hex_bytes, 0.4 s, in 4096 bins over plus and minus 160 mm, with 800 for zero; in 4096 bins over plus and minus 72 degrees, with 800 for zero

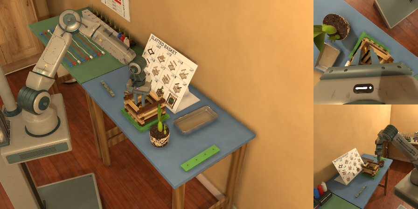R -102 1119 1276, 0 100 -2, -96 0 28, 25. Base. Camera 1298, -1 66 75, 100 2 0

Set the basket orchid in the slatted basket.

9DF8266A287791B4C59AD800800800
